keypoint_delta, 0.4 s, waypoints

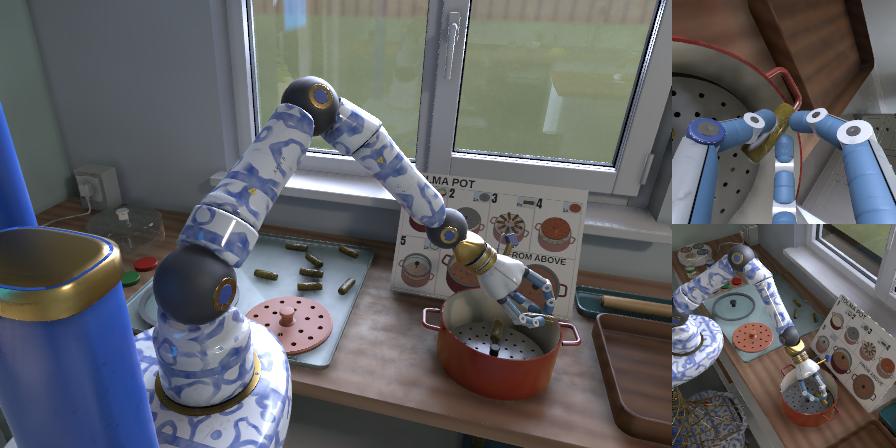R 392 570 755, 75 64 -13, 17 -38 -91, 15, tips 0 -17 146, 12 7 145, -14 8 146. Base. Camera 702, 0 45 89, 100 -1 0

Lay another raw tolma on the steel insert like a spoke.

R501537501501498497500501505t500501500i501500501m501499499
